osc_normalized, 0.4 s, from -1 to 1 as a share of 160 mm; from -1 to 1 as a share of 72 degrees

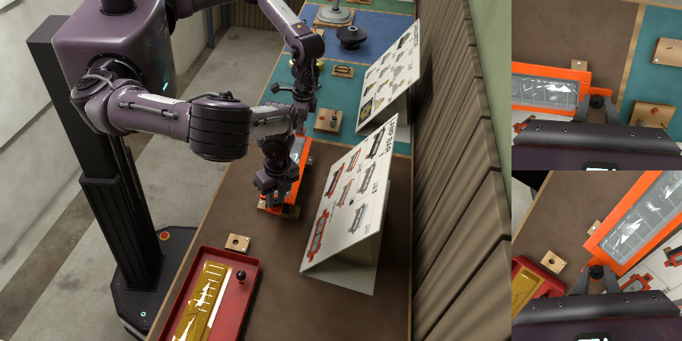R 421 -147 109, 0 0 -100, 82 57 0, 25. L 489 170 108, -1 0 -100, 16 99 -1, 25. Base. Camera 416 -850 950, -5 69 -72, 100 7 0

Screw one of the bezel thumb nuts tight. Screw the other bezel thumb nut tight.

[-0.001, 0.000, -0.004, 0.000, 0.001, -0.173, 0.66, 0.001, 0.001, -0.004, 0.001, 0.001, -0.173, 0.66, 0.000, 0.000, 0.000]
